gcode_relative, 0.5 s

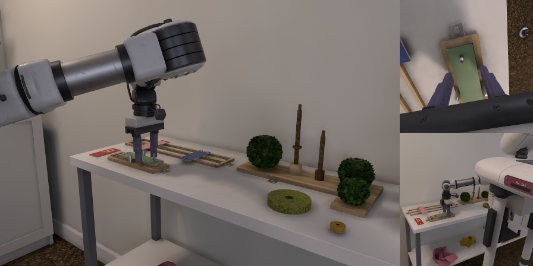R 710 79 816, -1 -2 -100, -100 1 1, 50. Base. Camera 46 -623 1105, 78 59 -23, 61 -80 0

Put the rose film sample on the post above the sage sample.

G91 G1 X21.6 Y19.6 Z32.7 A0.7 B-0.1 C39.1 S57.3
